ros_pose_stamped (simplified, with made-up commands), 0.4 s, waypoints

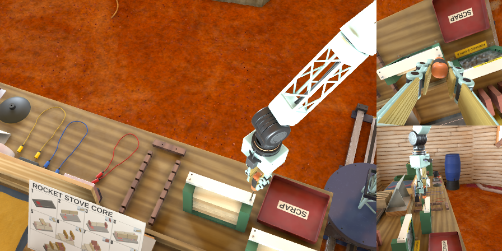R 583 555 383, 0 0 -100, -87 49 0, 29. Base. Camera 539 1312 1822, 20 -51 -84, -93 -36 0
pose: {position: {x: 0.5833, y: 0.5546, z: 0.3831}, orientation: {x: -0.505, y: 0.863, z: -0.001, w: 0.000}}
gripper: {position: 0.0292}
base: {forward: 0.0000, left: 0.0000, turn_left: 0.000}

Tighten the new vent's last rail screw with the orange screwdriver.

pose: {position: {x: 0.5838, y: 0.5541, z: 0.3882}, orientation: {x: -0.567, y: 0.824, z: 0.000, w: 0.003}}
gripper: {position: 0.0233}
base: {forward: 0.0000, left: 0.0001, turn_left: 0.000}
